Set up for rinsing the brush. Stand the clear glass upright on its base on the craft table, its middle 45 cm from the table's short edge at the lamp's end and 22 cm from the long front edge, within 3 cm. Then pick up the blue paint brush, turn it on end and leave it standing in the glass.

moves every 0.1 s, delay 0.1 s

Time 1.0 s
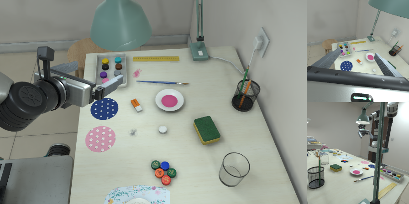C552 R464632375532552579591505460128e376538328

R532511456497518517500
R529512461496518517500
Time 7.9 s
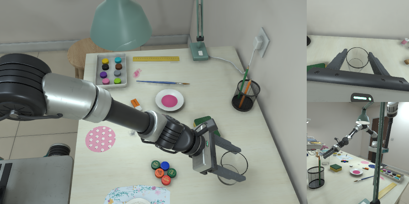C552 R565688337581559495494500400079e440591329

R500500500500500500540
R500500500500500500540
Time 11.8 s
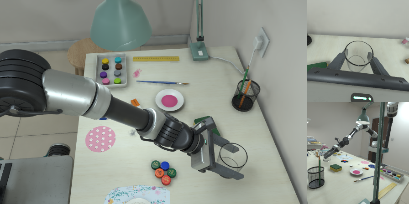C552 R563688338580559495494500400077e439589330

R459493523501498500500e486472494
R446492530501497500500e482466493
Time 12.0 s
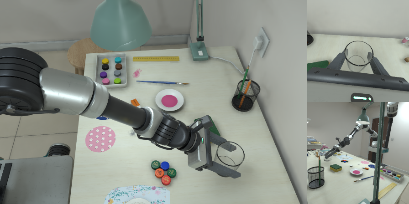C552 R559687341580559495494500400077e437585329

R439492534500496500500
R434494538500495500500
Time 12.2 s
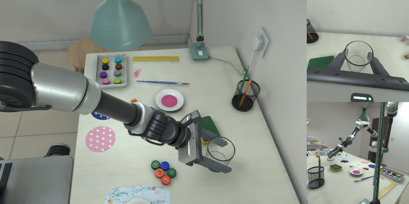C552 R551686345581559497496500400077e434580328

R433495538500494500500
R432497538500494500500
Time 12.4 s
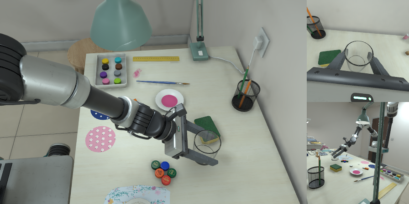C552 R541685351581559499498500400077e431575327

R432499538500494500500
R432501539500494501500
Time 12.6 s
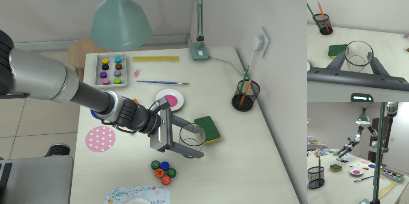C552 R530684357581559501502500400077e428571327

R433504538500493501500
R436506537500493501500e490489511
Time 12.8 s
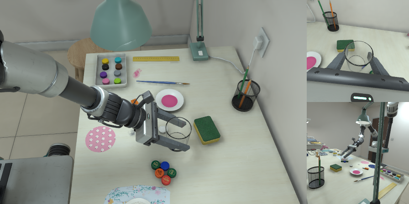C552 R520685363581559504505500400077e426568328

R440509534500493500500e494494512
R448512530500493500500e499499512
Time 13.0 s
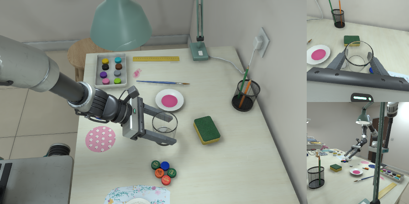C552 R510686369580559507508500400077e425567330

R454516526500494500500e504505511
R463520521500495500500e509511510
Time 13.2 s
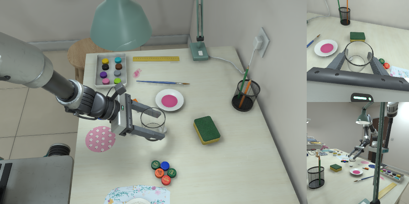C552 R502687373580559510512500401077e425567332

R471522516e512516510
R481522510500498500500e513517508
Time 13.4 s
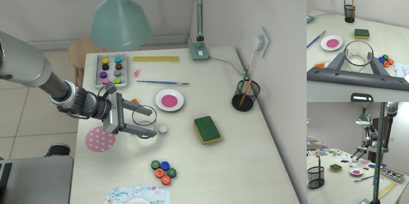C552 R496691377580559512515500401077e427570333

R488521506
R494516503
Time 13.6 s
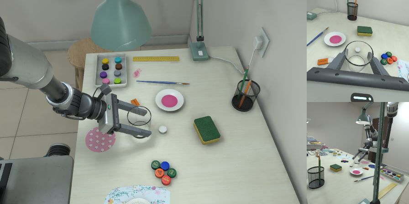C552 R493694378580559513516500401077e429572334

R497512502
hold
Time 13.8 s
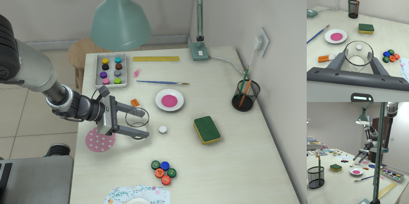C552 R492697379580559513516500401077e430575335

R500504500500500500540
R500501500500500500540
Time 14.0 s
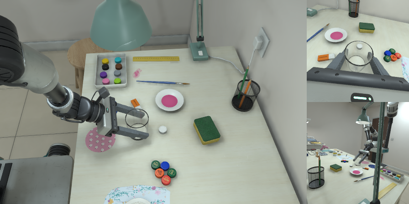C552 R492698379580559513516500401077e431575335

R500501500500500500540
R500501500500500500521
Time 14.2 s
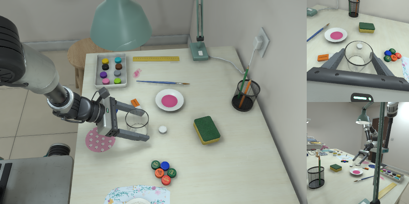C552 R492698379580559513516500401118e431575335

hold
hold
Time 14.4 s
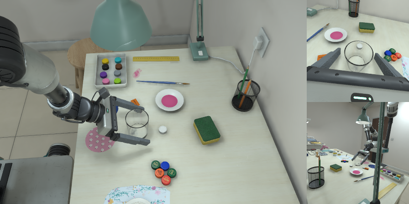C552 R492698379580559513516500401128e431576335

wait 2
R496494500
R492487500
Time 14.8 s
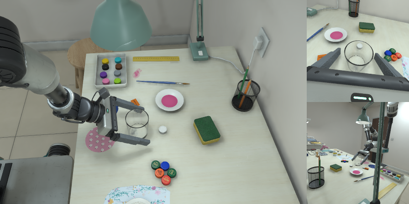C552 R492698379580559513516500401128e431575335

R487471504
R485458510
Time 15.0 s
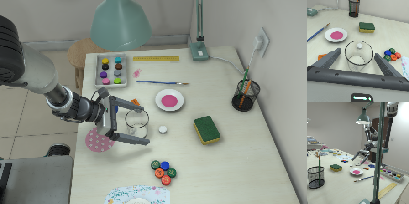C552 R491696379580559513516500401128e429572335

R489448522499500501500
R496443533498499501500
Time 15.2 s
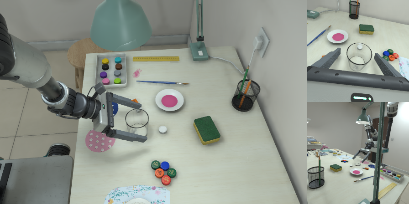C552 R489689380580559513516500401128e423566336

R505446544496499502500
R512451552494498503485
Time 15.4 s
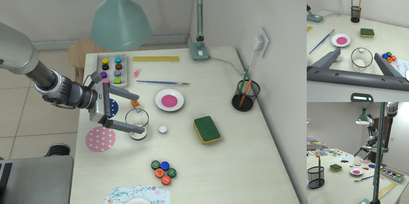C552 R488681385579560512516499401128e417559339

R517458559492499504500
R520464563492499504463
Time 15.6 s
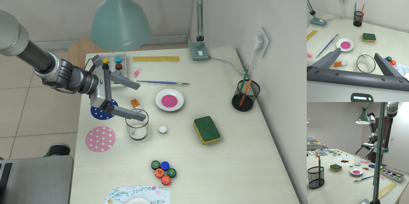C552 R490673393578561511517496402113e412556343

R521473567494501504500
R521482569495503503460
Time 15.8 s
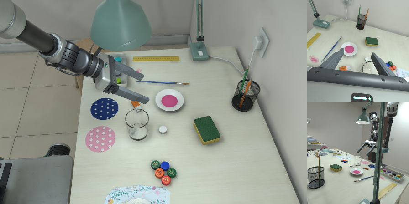C552 R494668403577563508517491402083e410556349

R520495570498506502500
R516508569500509501474
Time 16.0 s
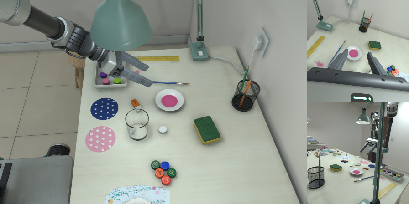C552 R497665414576565505516489402053e413560355

R510524563505514500500
R504538555508517499500
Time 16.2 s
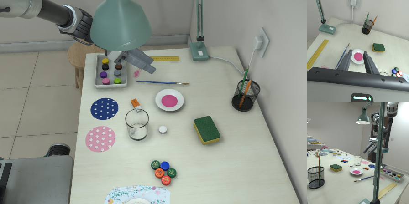C552 R500666424576565501511489401036e416567363

R498552543509516498500
R495561531508513498500
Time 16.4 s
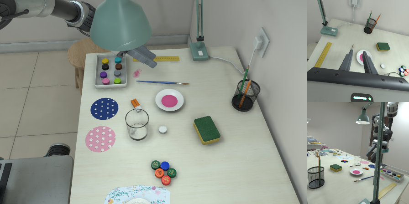C552 R501672433576565497501494400036e419576372

R494563520506508498500
R496559511
